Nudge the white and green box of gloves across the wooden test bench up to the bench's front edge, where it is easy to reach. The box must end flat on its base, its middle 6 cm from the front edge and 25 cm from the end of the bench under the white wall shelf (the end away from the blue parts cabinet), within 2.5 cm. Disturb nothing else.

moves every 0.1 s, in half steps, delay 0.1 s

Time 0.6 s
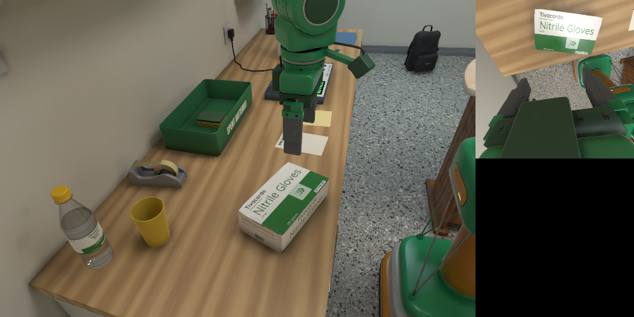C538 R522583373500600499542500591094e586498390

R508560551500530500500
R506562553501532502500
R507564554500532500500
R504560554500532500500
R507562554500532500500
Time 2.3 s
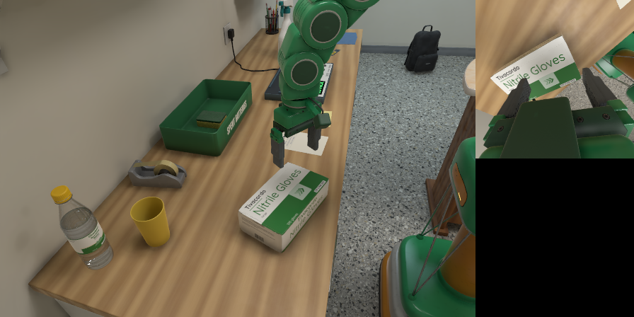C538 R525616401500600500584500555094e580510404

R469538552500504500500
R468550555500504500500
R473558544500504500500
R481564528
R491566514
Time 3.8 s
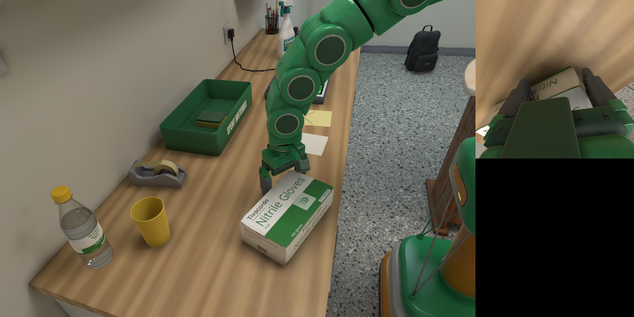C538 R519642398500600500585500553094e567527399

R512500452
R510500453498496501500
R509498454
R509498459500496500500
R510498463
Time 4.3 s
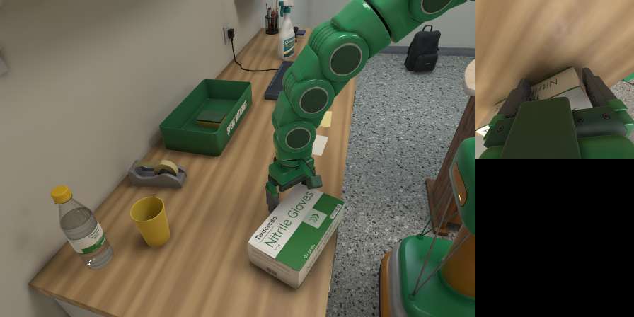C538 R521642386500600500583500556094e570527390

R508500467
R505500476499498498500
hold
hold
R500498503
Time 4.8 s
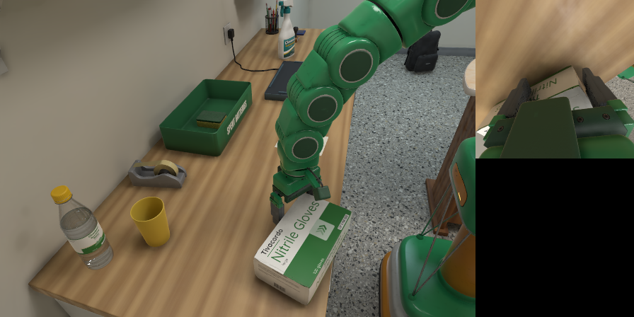C538 R523642380500600500582500557094e571527387

R498490511
R497476520
R497450517
R497424510
R498408504
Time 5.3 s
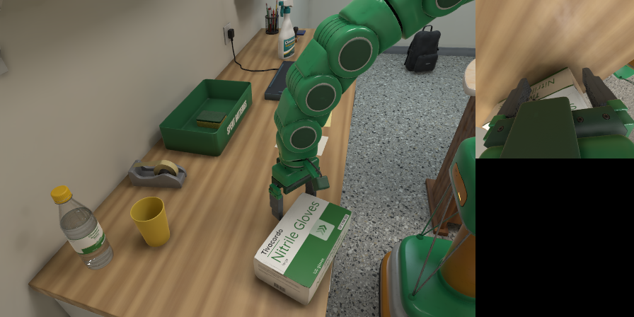C538 R522634383500600500582500557094e574520390

R501402502
R499404498
R500412500
R500434500
R500458500
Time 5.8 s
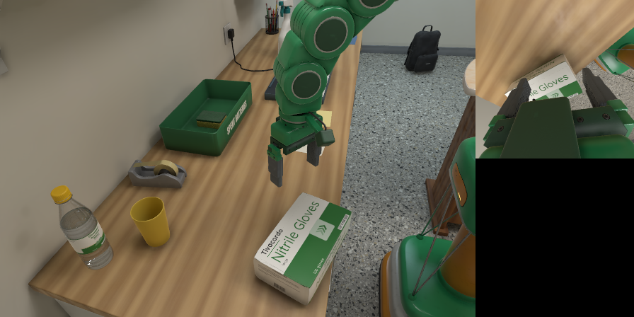C538 R523609383500600500582500557094e582508392

R497482500
R500496500500500500500
R500500500
hold
hold
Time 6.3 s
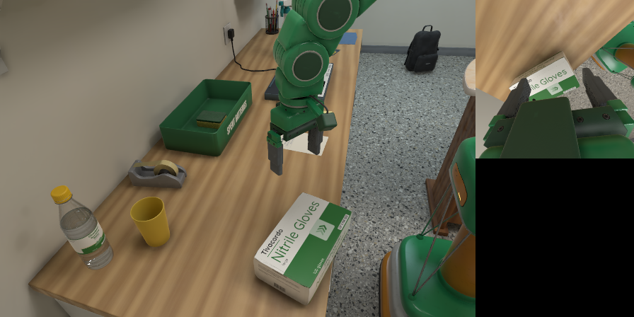C538 R522605383500600500582500557094e582507392

hold
hold
hold
hold
hold
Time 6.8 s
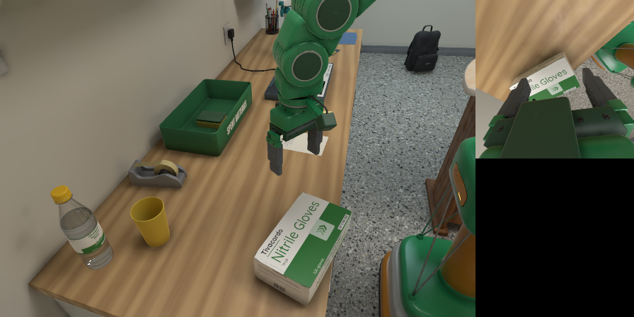C538 R522605383500600500582500557094e582507392

hold
hold
hold
hold
hold
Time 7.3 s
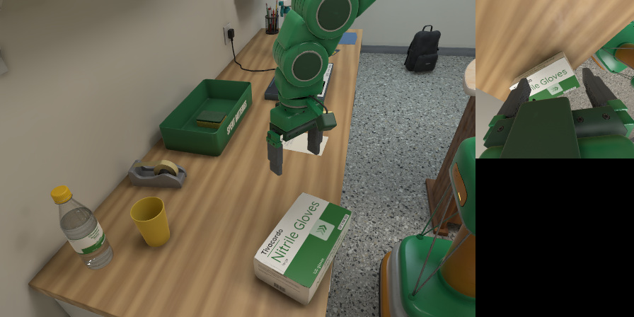C538 R522605383500600500582500557094e582507392

done
